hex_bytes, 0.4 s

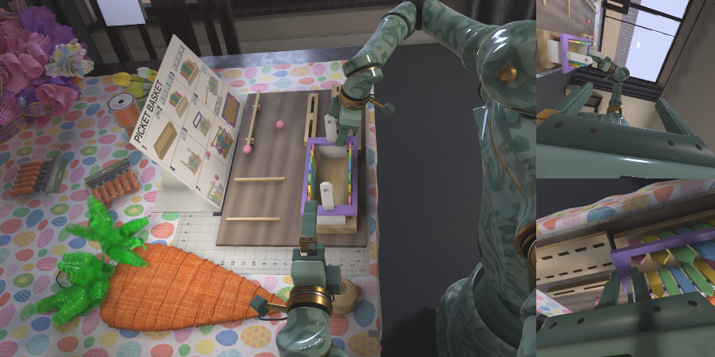R 32 909 920, -29 96 4, -12 0 -99, 22. L -37 707 502, 12 0 99, -1 -100 0, 110. Base. Camera 1011, -12 74 66, 99 16 0

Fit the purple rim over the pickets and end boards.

80E7FB82F800800800FFF800800800800800800000800800800
